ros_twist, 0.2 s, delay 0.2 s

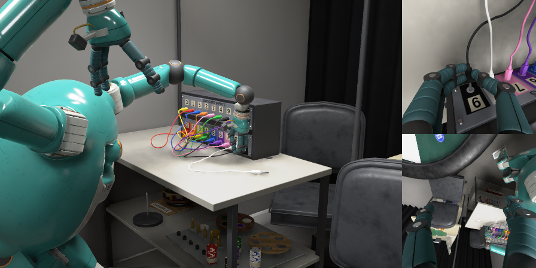R 280 -402 392, 25 25 -94, -83 55 -7, 126, tips 0 -75 146, 12 74 147, -12 74 147. L 557 400 46, -10 29 -95, -47 83 30, 6, tips 0 12 144, 12 -12 146, -12 -11 147. Base. Camera 422 -1218 490, 0 97 -23, 100 0 0

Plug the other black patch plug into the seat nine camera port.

right_twist: {linear: {x: 0.000, y: 0.000, z: 0.000}, angular: {x: 0.00, y: 0.00, z: 0.00}}
right_gripper: {position: 0.126}
right_thumb: {thumb_x: 0.000, thumb_y: 0.000, thumb_z: 0.000}
right_index: {index_x: 0.000, index_y: 0.000, index_z: 0.000}
right_middle: {middle_x: 0.000, middle_y: 0.000, middle_z: 0.000}
left_twist: {linear: {x: 0.010, y: 0.008, z: 0.000}, angular: {x: 0.00, y: 0.00, z: 0.00}}
left_gripper: {position: 0.000}
left_thumb: {thumb_x: 0.000, thumb_y: 0.000, thumb_z: 0.000}
left_index: {index_x: 0.000, index_y: 0.000, index_z: 0.000}
left_middle: {middle_x: 0.000, middle_y: 0.000, middle_z: 0.000}
cmd_vel: {linear: {x: 0.000, y: 0.000}, angular: {z: 0.00}}
